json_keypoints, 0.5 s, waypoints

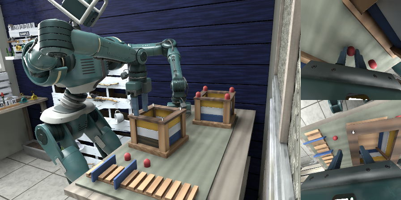R 389 -76 184, 0 0 -100, 5 100 0, 54. L 454 169 28, 0 1 -100, -93 -36 0, 24. Base. Camera 820 -773 451, -47 84 -27, 88 47 -6
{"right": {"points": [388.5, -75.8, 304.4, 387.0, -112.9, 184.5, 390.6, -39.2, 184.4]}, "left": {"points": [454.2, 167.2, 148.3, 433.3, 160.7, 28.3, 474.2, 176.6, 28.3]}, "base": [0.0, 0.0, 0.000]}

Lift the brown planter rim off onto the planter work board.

{"right": {"points": [390.8, -65.4, 304.4, 386.2, -102.2, 184.5, 396.1, -29.1, 184.4]}, "left": {"points": [454.0, 167.1, 147.2, 436.9, 162.2, 27.2, 470.0, 175.1, 27.3]}, "base": [0.1, -0.1, 0.000]}
